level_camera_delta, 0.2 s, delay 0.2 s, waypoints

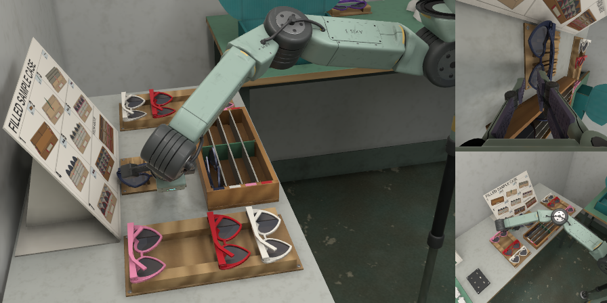R -142 646 955, -12 69 71, -12 -72 68, 21. Base. Camera 693, -2 52 85, 100 3 0

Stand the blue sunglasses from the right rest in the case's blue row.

R496514521501500500479 B500500500
